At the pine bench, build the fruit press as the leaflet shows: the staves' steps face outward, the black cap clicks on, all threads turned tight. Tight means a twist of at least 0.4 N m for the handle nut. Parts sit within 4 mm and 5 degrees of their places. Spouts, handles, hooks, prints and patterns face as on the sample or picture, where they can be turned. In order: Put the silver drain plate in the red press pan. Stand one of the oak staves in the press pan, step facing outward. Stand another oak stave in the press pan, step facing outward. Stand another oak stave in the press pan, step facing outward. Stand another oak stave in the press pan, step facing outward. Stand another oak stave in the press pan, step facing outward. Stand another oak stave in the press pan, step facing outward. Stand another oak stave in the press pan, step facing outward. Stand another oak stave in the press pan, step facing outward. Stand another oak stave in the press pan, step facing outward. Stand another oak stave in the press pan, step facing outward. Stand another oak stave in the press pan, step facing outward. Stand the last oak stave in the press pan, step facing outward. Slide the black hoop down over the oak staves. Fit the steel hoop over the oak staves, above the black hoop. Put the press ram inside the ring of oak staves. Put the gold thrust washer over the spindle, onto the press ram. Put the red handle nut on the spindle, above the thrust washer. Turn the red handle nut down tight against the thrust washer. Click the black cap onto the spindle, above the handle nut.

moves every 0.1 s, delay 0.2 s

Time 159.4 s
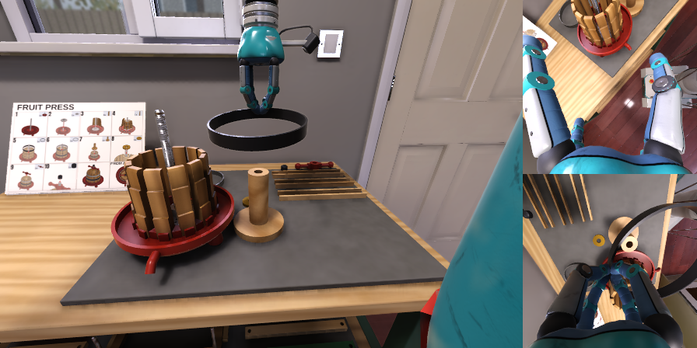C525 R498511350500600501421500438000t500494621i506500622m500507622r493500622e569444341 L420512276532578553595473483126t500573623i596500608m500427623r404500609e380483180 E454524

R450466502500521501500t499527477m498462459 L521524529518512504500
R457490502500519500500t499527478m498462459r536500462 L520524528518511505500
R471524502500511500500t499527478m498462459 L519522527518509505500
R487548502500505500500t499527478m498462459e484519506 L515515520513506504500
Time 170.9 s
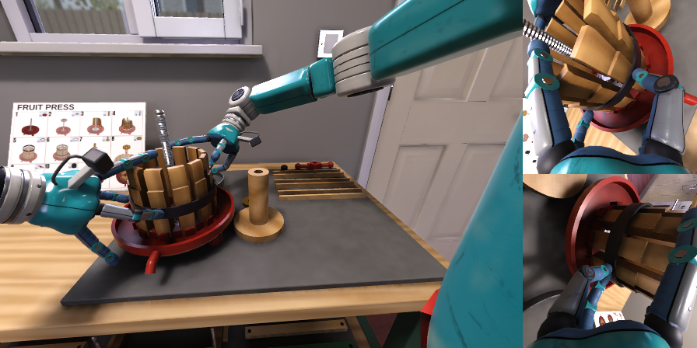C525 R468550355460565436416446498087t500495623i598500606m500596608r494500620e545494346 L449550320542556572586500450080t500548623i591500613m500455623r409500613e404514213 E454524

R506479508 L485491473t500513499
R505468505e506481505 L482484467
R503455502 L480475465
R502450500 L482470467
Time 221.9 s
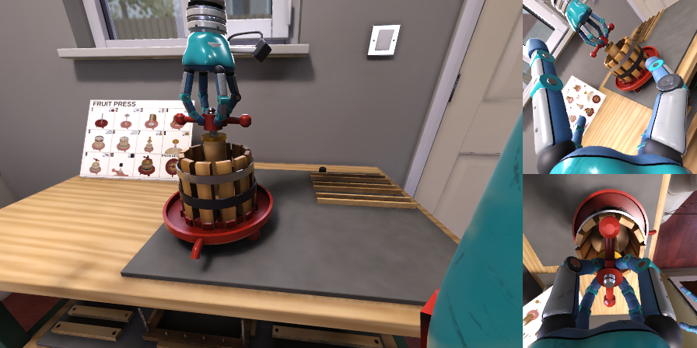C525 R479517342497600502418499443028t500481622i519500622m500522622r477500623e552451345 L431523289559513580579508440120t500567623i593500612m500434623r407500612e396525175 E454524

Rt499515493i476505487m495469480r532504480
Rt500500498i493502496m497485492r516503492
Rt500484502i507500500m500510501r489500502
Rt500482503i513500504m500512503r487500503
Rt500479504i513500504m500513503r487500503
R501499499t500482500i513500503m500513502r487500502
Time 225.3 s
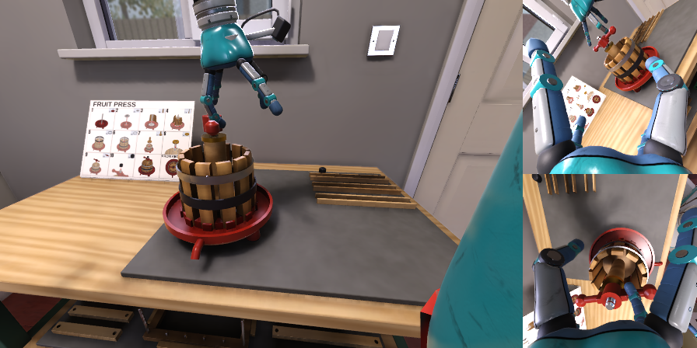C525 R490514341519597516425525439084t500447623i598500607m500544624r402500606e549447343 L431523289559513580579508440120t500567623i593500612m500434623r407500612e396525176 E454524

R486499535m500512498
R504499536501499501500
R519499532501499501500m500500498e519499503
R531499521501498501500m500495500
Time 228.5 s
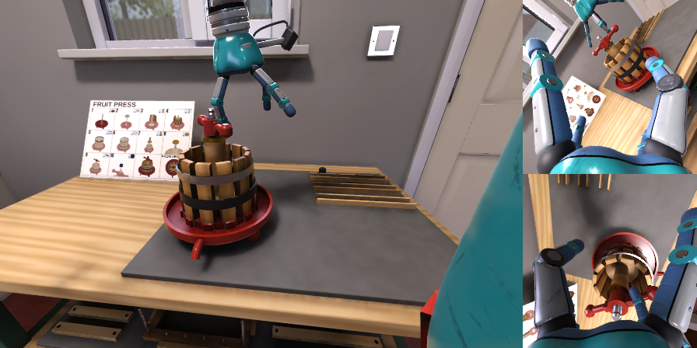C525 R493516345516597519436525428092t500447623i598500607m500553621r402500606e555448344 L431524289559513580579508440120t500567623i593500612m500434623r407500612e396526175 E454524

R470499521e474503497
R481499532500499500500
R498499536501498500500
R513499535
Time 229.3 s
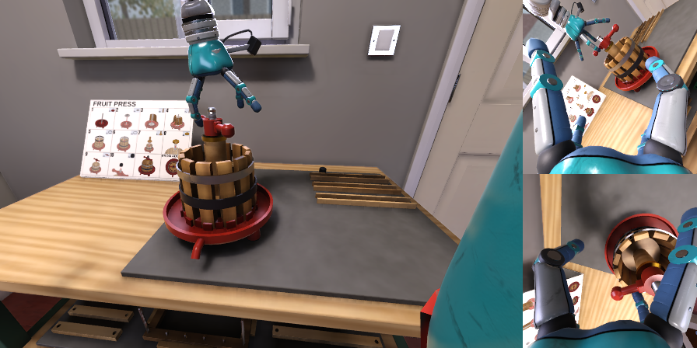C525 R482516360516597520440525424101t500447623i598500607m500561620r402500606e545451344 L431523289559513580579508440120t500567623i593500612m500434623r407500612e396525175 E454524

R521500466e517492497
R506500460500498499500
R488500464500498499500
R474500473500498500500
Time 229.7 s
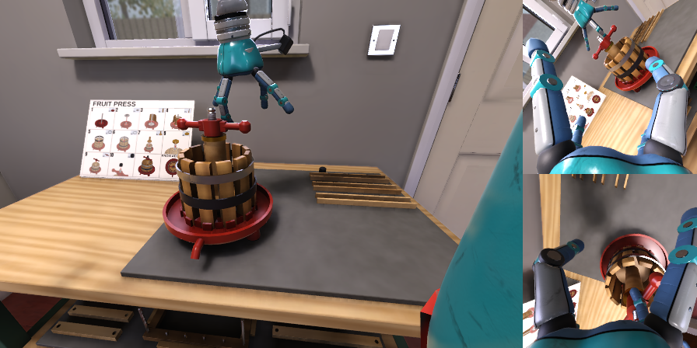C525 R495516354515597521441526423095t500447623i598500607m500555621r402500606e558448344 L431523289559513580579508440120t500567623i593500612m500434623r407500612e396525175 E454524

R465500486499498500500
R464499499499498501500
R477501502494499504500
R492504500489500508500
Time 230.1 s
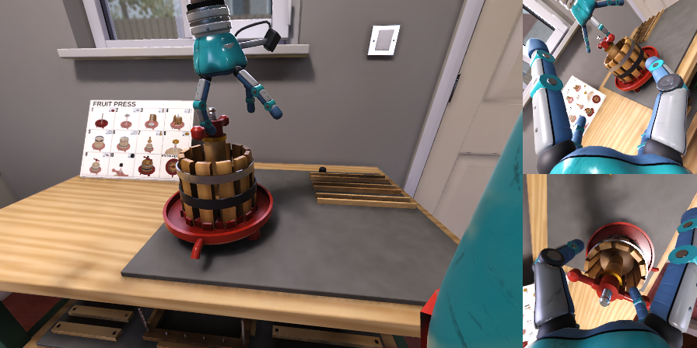C525 R485517343515597521443525422093t500447623i598500607m500554621r402500606e547448344 L431523289559513580579508440120t500567623i593500612m500434623r407500612e396525176 E454524

R499505499487500510500
R500504498487503510500m500500499e519507504
R500503498492517507500t500501500e513503502
R501500499498532503500t500503500
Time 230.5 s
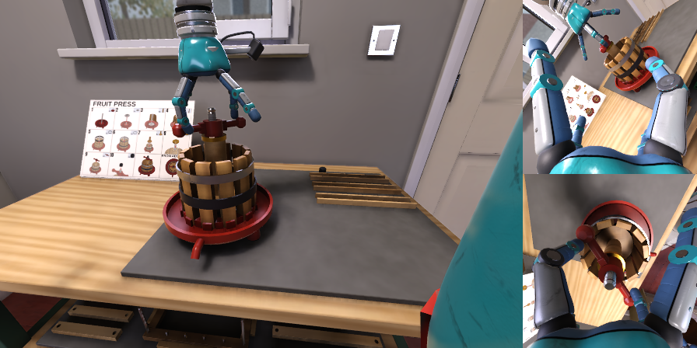C525 R479518343506600507443509419096t500446623i598500607m500556621r402500606e547452345 L431523289559513580579508440120t500567623i593500612m500434623r407500612e396525175 E454524

R501499499500536500500t500503499
R501499499500531500500t500503499
R501499499500518500500
hold
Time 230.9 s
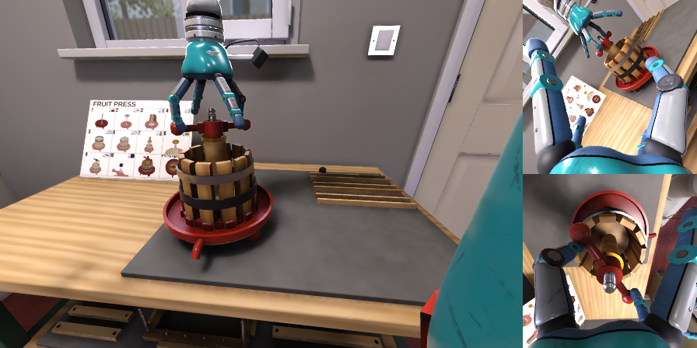C525 R478520342500600500416500446094t500449623i598500607m500556620r402500606e550453345 L431523289559513580579508440120t500567623i593500612m500434623r407500612e396525175 E454524

Rt500500499m500499500
Rt500498501
R501498498500501500500t500497501m500499499e500496499
R501498498500506500500t500496502m500499499
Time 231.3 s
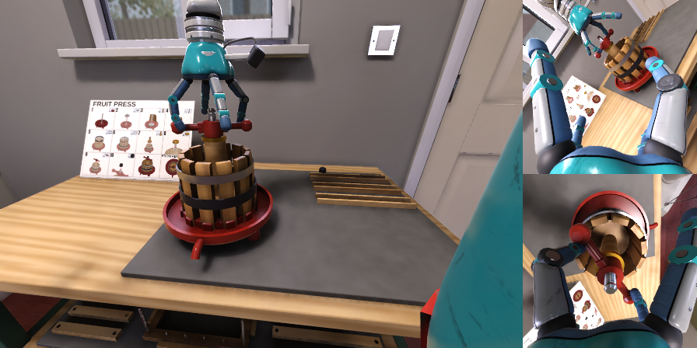C525 R478520342500600500409500460093t500450622i598500607m500556620r402500606e550453345 L431523289559513580579508440120t500567623i593500612m500434623r407500612e396525175 E454524

R501498499500512500500t500495502m500499499
R501499499500514500500t500495501
R502499499500514500500t500495500
R502499499500515500500t500495499
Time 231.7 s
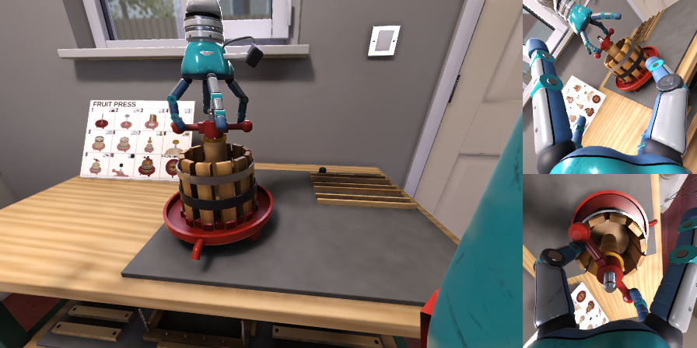C525 R478520342500600500406500467093t500448624i598500607m500554619r402500606e550452345 L431524289559513580579508440120t500567623i593500612m500434623r407500612e396526175 E454524

R502499499500514500500t500495497
R502499499500509500500t500494496
R502499499500505500500t500493495
Rt500494496
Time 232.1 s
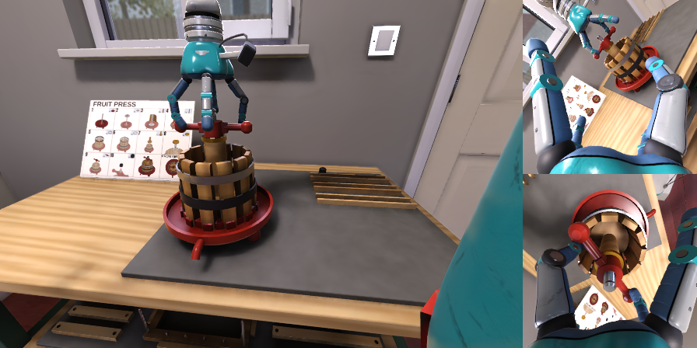C525 R478520342500600500401500485092t500447624i598500607m500553619r402500606e550451345 L431524289559513580579507440120t500567623i593500612m500434623r407500612e396526175 E454524

hold
hold
R503499499500506499500
R503499499500508499500
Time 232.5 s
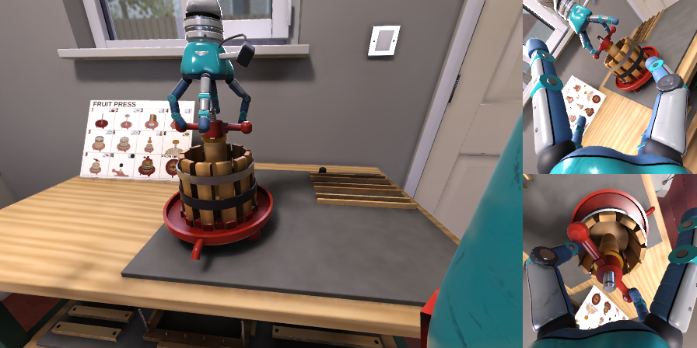C525 R478520342499600500401499488092t500447620i598500607m500553619r402500606e550451345 L431524289559513580579508440120t500567623i593500612m500434623r407500612e396526175 E454524

R502499499500507499500
hold
hold
R503498499500488499500
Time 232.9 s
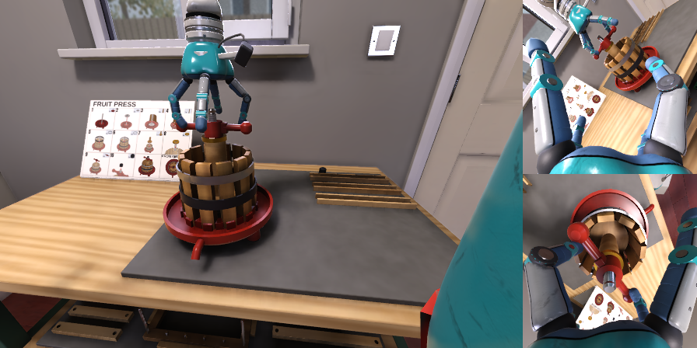C525 R478520342499600500400499493092t500447619i598500607m500553619r402500606e550451345 L431524289559513580579508440120t500567623i593500612m500434623r407500612e396526175 E454524

R503495499500475499500e501500500
R501479499500480500500t500503505e501491497
R500465499t500505505
R501473499t500505504
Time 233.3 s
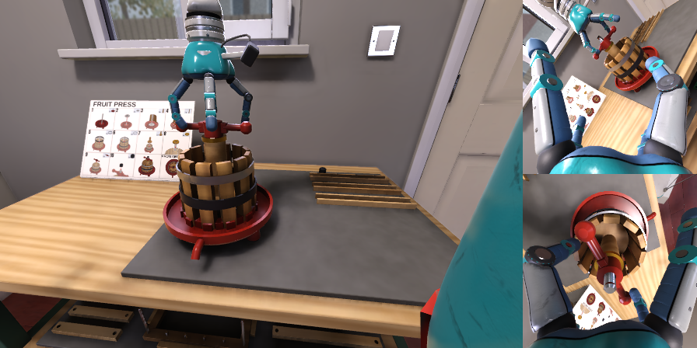C525 R479519342500600500403500474098t500442619i598500607m500554619r402500606e550452345 L431524289559513580579508440120t500567623i593500612m500434623r407500612e396526175 E454524

Rt500502501
R501498500
hold
R500498499
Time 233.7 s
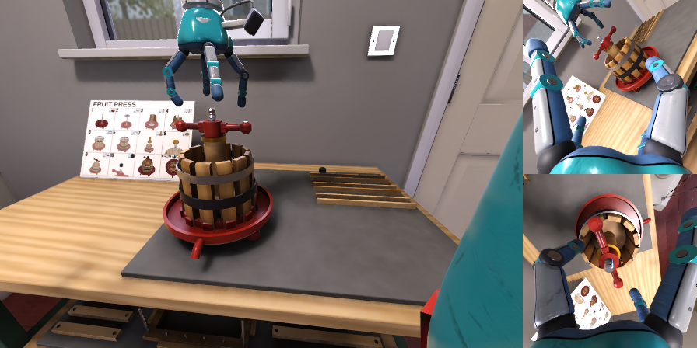C525 R479510342500600500405500468093t500447624i598500607m500554619r402500606e551448344 L431523289559513580579508440120t500567623i593500612m500434623r407500612e396525176 E454524

hold
R501492500t500507500i467500517m500486505r534500517
R502479501t500510500i463500517m500483505r538500517
R512483510500498500500t500510499m500484503
R528503524500496500500t500507500i480500504m500487501r519500504
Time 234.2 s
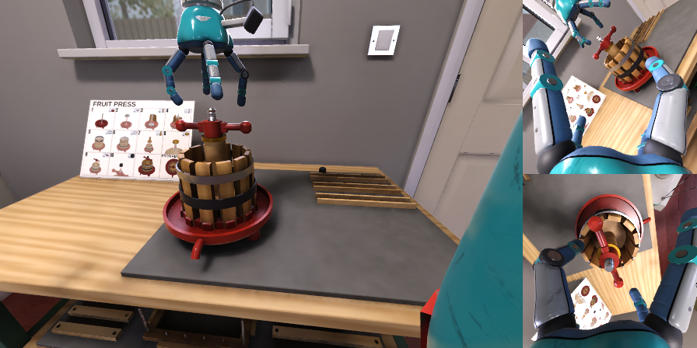C525 R479508342500600500405500468091t500448624i594500610m500553620r406500610e551447343 L431523289559513580579508440120t500567623i593500612m500434623r407500612e396525175 E454524

R539521535500496500500t500504500i486500501m500489500r514500501
R543529538500496500500i488500500m500495500r512500500e535513501
R542530537500495500500t500499500i489500500m500495500r511500500e532511499
R541530537500495500500t500500499i489500500r511500500e529512498
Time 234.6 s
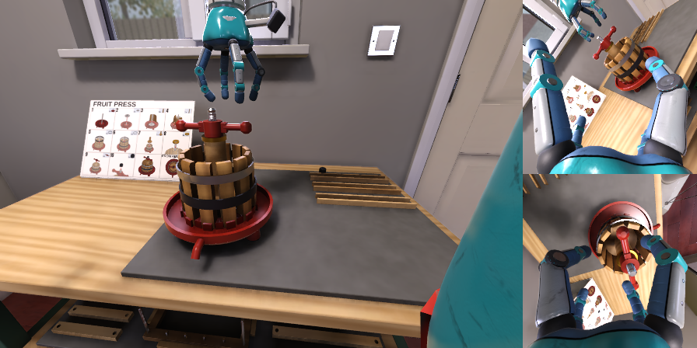C525 R489509352500600500407500464063t500459623i559500623m500535623r441500624e561449344 L431523289559513580579508440120t500567623i593500612m500434623r407500612e396525175 E454524

R542531538501495500500t500506500i488500500r512500500e524512498
R542531538501496500500t500512500i488500500r511500500
R542531537501496500500i488500500r512500500
R542531537500495500500t500505500i488500500r512500500
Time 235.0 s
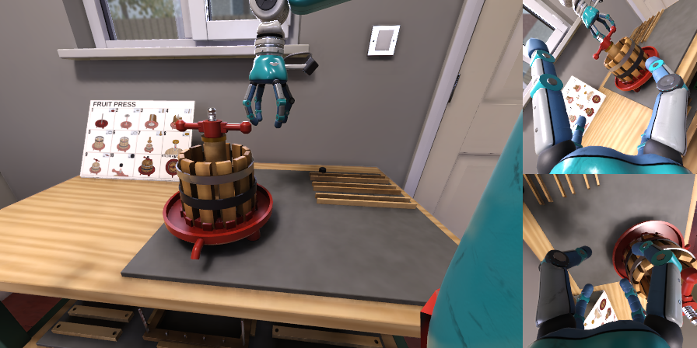C525 R507523368500600500410500457057t500460623i546500623m500531623r455500623e574454343 L431523289559513580579508440120t500567623i593500612m500434623r407500612e396525175 E454524

R541530538500495501500t500504499i494500499m500494499r506500499
R541530538501495501500t500513496i483500495m500482494r517500495
R541530537501495500500t500502499i497500499m500498499r503500499
R541530537501496500500t500498501i499500501m500505501r501500501e495518505
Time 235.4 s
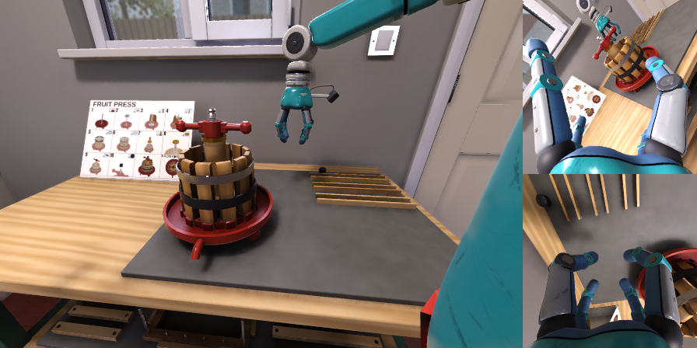C525 R525537385500600499413499451046t500470623i533500623m500529623r467500623e580460343 L431524289559513580579508440120t500567623i593500612m500434623r407500612e396525175 E454524

R540530537501496500500m500510503e490520506
R541530537501495500500e485528507 Le500500500
R536528532501495500500
R526526524
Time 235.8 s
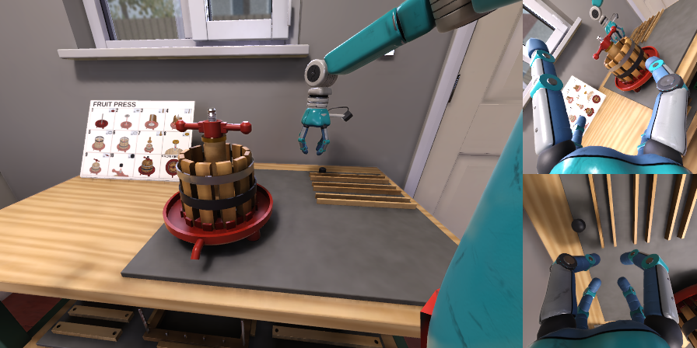C525 R544551401500600500416499446042t500472623i529500623m500527623r471500623e578469344 L431524289559513580579508440120t500567623i593500612m500434623r407500612e396525175 E454524

R516518515501498500500
R507507506
hold
hold
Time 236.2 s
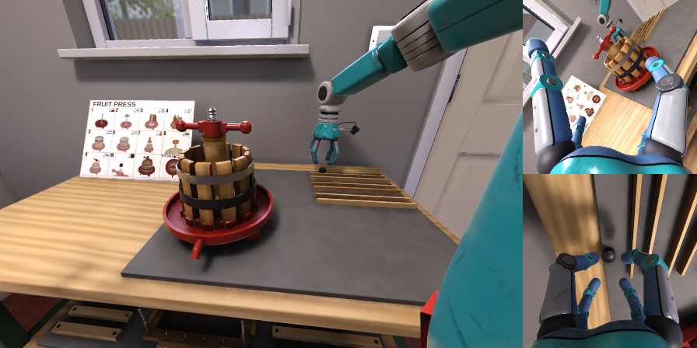C525 R555563412499600500419499441045t500471623i530500623m500529623r470500623e571482346 L431524289559513580579508440120t500567623i593500612m500434623r407500612e396525175 E454524

hold
R503507498
R505515496500501500500
R503518497
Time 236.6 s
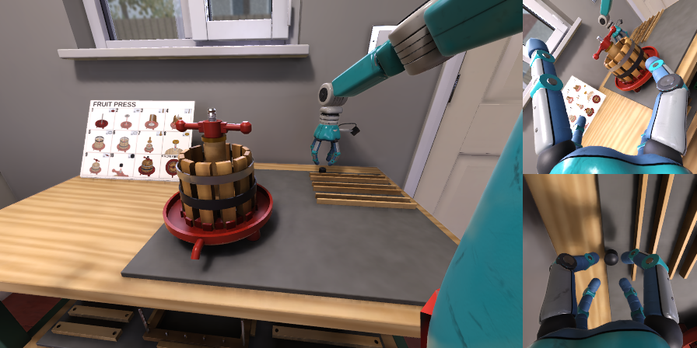C525 R556563413500600500419500441045t500471623i530500623m500529623r470500623e571483347 L431523289559513580579508440120t500567623i593500612m500434623r407500612e396525175 E454524

R501516499
R500510499
hold
hold
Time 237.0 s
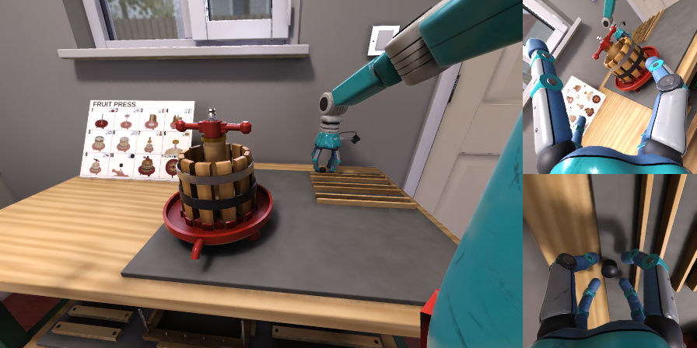C525 R557571412500600500419500442045t500471623i530500623m500529623r470500623e569488346 L431524289559513580579508440120t500567623i593500612m500434623r407500612e396525175 E454524

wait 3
Rt500505500i495500500m500495500r506500500
hold
Rt500505500i495500500m500495500
Rt500505500i495500500m500495500r506500500
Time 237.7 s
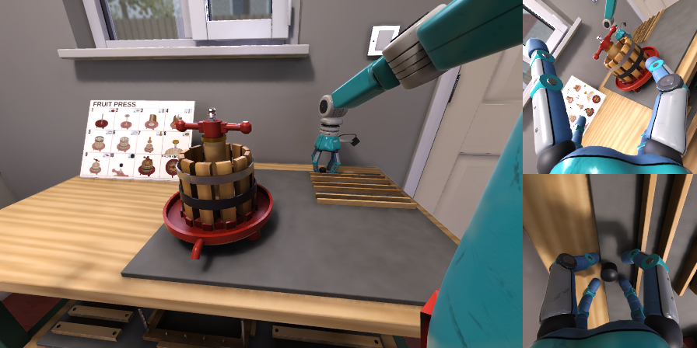C525 R557572412500600500419500442044t500472623i529500623m500529623r471500623e569488346 L431524289559513580579508440120t500567623i593500612m500434623r407500612e396525175 E454524

Rt500505500i495500500m500495500r506500500
Rt500505500i495500500m500495500r506500500
Rt500505500i494500500m500495500r506500500
Rt500505500i495500500m500495500r506500500
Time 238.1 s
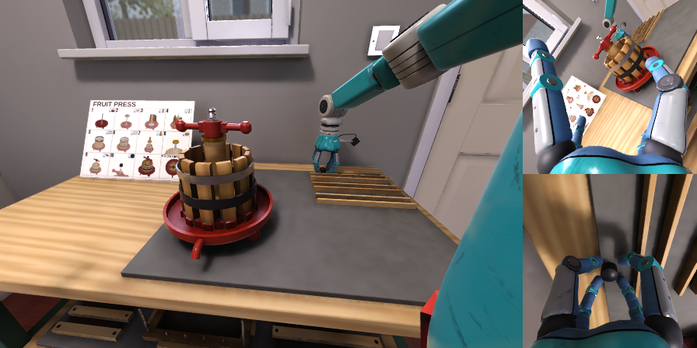C525 R557572412500600500419500442031t500478623i523500623m500523623r478500624e569488346 L431524289559513580579508440120t500567623i593500612m500434623r407500612e396525175 E454524

Rt500505500i494500500m500495500r506500500
Rt500505500i494500500m500494500r506500500
Rt500506497i490500496m500490496r510500495
Rt500518489i474500483m500474483r527500482
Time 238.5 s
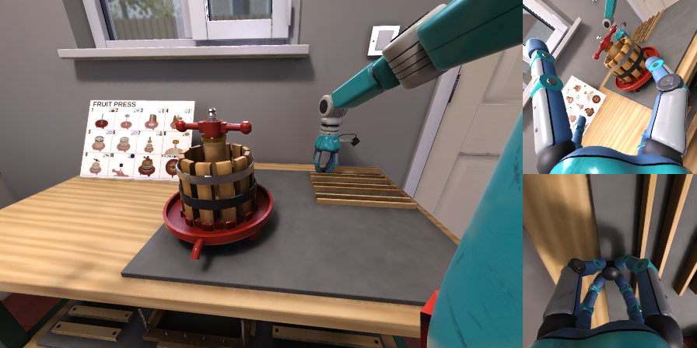C525 R557572412500600500419500442021t500484624i518500624m500518624r483500624e569488346 L431524289559513580579508440120t500567623i593500612m500434623r407500612e396525175 E454524

Rt500527479i462500467m500462467r538500466
Rt500529477i460500463m500460463r540500462
R500491500i461500464m500461465r539500463
R500478500i461500465r539500464
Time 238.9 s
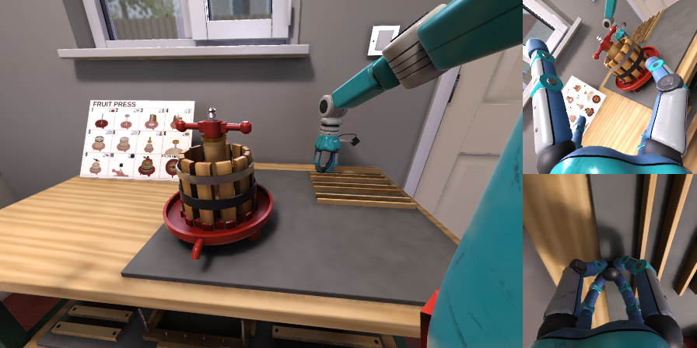C525 R557572412500600500419500442016t500486623i516500623m500516623r486500623e569488346 L431524289559513580579508440120t500567623i593500612m500434623r407500612e396525175 E454524

R496465496
R489456488t500527479e519459498
R479454478
R468459469499500500500
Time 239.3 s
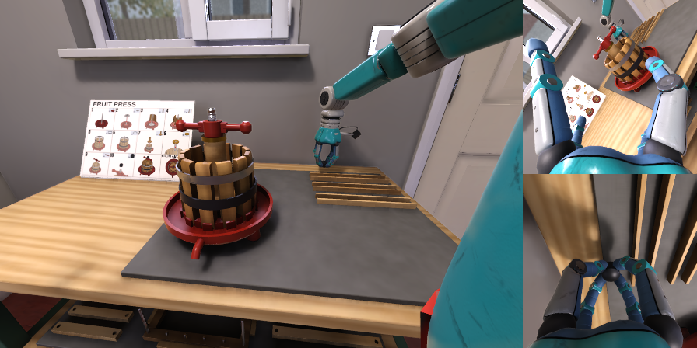C525 R556563411500600500419500442016t500486622i515500623m500516622r486500623e573482346 L431524289559513580579508440120t500567623i593500612m500434623r407500612e396525175 E454524

R462463464
R459465462
R458466461
R458466461
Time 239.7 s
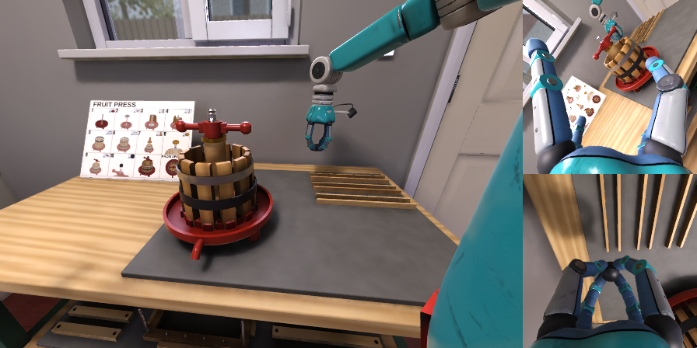C525 R543546399500600500419500442016t500486622i515500623m500516622r486500623e581465343 L431524289559513580579508440120t500567623i593500612m500434623r407500612e396526175 E454524

R459466462e492485500
R458465462
R458465462
R459466462499500499500
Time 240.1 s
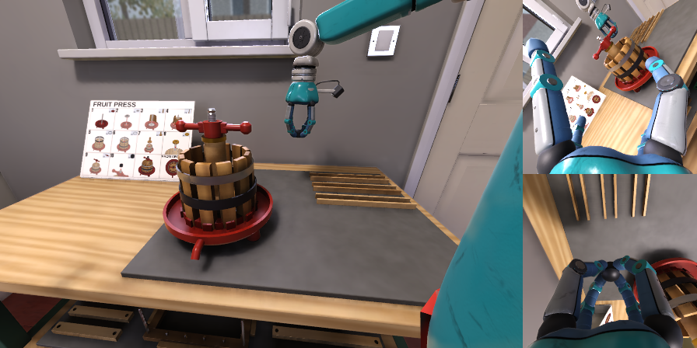C525 R524531383499600500419500442016t500486622i515500623m500516622r486500623e581458341 L431524289559513580579508440120t500567623i593500612m500434623r407500612e396525175 E454524

R459466461
R459466462e474487503
R458465462e471483501
R459465462
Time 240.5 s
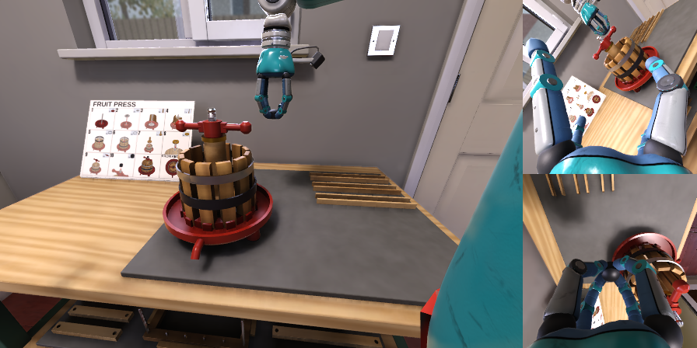C525 R506516366500600500419500442016t500486622i515500623m500516622r486500623e574453343 L431523289559513580579508440120t500567623i593500612m500434623r407500612e396525175 E454524

R459469461
R458476461
R467493470
R484516486
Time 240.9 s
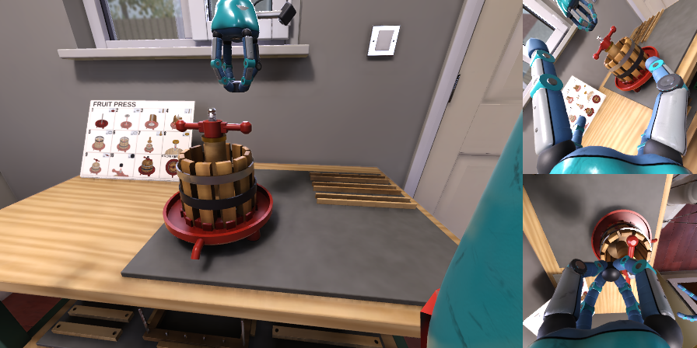C525 R487502350500600500419500442016t500486622i515500623m500516622r486500623e560446343 L431523289559513580579508440120t500567623i593500612m500434623r407500612e396525175 E454524

R497523497
R502513500
hold
hold
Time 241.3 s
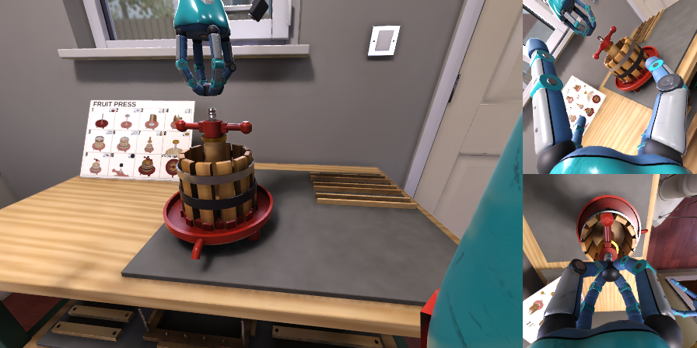C525 R478505342500600500419500442016t500486622i515500623m500516622r486500623e551447343 L431524289559513580579508440120t500567623i593500612m500434623r407500612e396525175 E454524

hold
R500503502
R499507503e498501500
R499509502e498501500
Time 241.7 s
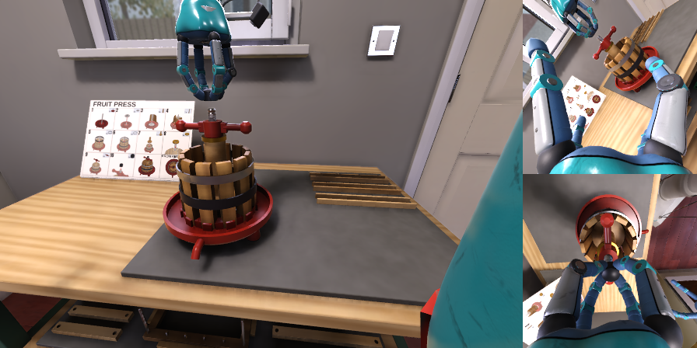C525 R478506342500600500419500442016t500486622i515500623m500516622r486500623e551448344 L431523289559513580579508440120t500567623i593500612m500434623r407500612e396525175 E454524

R500508500
R501508499
R501508500
R501508500
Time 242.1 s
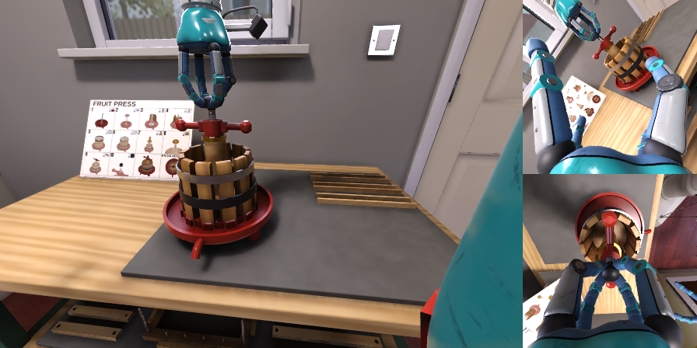C525 R478510343500600500419500442016t500486622i515500623m500516622r486500623e550448344 L431523289559513580579508440120t500567623i593500612m500434623r407500612e396525175 E454524

R500508499
R500510500
R500513500
hold
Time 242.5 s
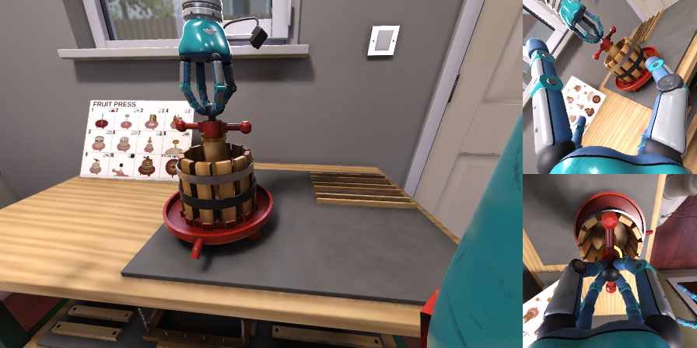C525 R478513343499600500419500442016t500486622i515500622m500515622r486500622e550450344 L431523289559513580579508440120t500567623i593500612m500434623r407500612e396525176 E454524

hold
R500508500
R501504500
R500500500
R500496500
